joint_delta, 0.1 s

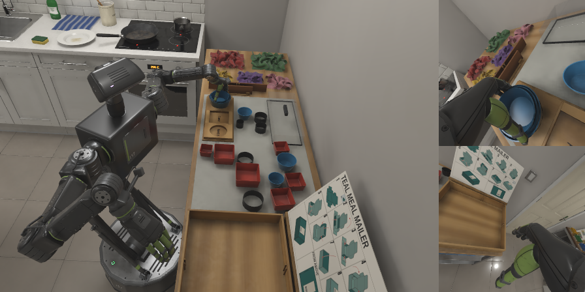R joints 92 72 -49 107 -98 101 -150, 433 -372 309, 0 0 -100, 100 0 0, 96, tips 15 -12 123, 21 106 124, 4 106 125, -13 107 122, -28 104 102. L joints 114 130 -98 113 46 -88 62, 159 681 87, 1 0 -100, -10 -99 0, 96, tips 14 15 121, 21 -102 125, 4 -101 125, -13 -98 122, -28 -107 100. Torso joints 411. Base. Camera 770 -729 1140, -28 67 -69, 90 43 5

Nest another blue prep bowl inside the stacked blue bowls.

L498493511505507489500500t500508496i500489495m500487496r500485496l500491493 B500500500
